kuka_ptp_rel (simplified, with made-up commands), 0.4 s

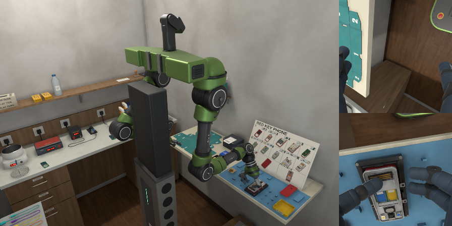R joints -2 -14 104 -36 -92 -88, 372 -267 936, 1 7 -100, 2 100 7, 32, tips 0 -26 130, 12 24 131, -12 23 131. L joints 8 -56 137 0 -94 0, 159 232 1010, 45 6 -89, -88 -13 -45, 126, tips 0 75 145, 12 -74 147, -12 -74 147. Torso joints 831. Base. Camera -588 -930 1931, 49 77 -41, 83 -56 -6

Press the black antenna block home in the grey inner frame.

R: PTP_REL {A1 -0.03, A2 -0.01, A3 -1.49, A4 0.02, A5 1.20, A6 0.88}
R: GRIP(31.9)
